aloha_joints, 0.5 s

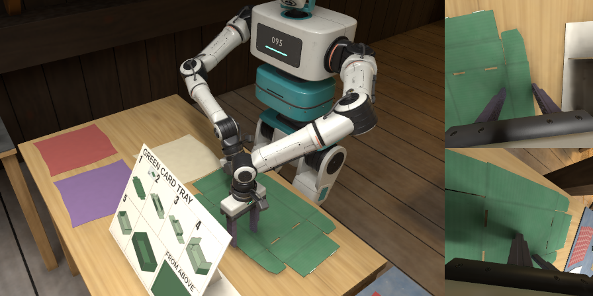R joints 67 -1 -94 74 -102 51 -108, 408 202 16, -2 52 -86, -3 86 52, 0. L joints 93 39 -122 78 -79 62 128, 517 283 20, -3 0 -100, 100 4 -3, 71. Torso joints 393. Base. Camera 1053 871 920, -50 -64 -59, -79 62 0
[1.624, 0.683, -2.134, 1.367, -1.382, 1.089, 2.230, 0.56, 1.166, -0.020, -1.645, 1.295, -1.784, 0.883, -1.889, 0.00, 0.393, 0.000, 0.000, 0.000]

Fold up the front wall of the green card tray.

[1.627, 0.686, -2.133, 1.369, -1.373, 1.101, 2.225, 0.54, 1.154, -0.030, -1.655, 1.268, -1.792, 0.875, -1.896, 0.00, 0.392, 0.000, 0.000, 0.000]
